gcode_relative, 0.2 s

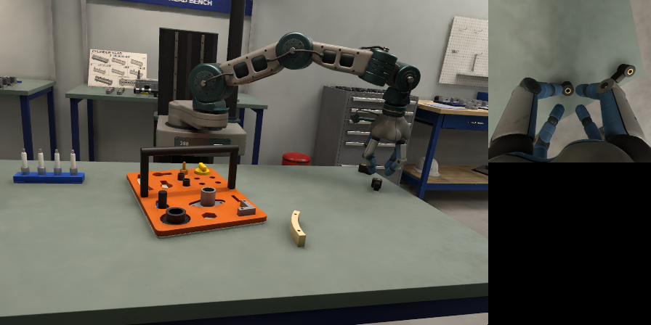R 414 539 65, -12 6 -99, -28 96 10, 41, tips 0 -31 156, 28 0 156, 0 29 156, -28 0 157. Base. Camera 1326 -75 347, -93 21 -29, 19 98 9

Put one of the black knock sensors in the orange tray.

G91 G1 X-0.5 Y-1.4 Z-21.8 A0.0 B0.0 C0.0 S25.0
M100 (thumb) 0.0 -1.1 0.6
M100 (index) 1.2 0.0 0.8
M100 (middle) 0.0 0.9 0.8
M100 (ring) -1.2 0.0 0.8
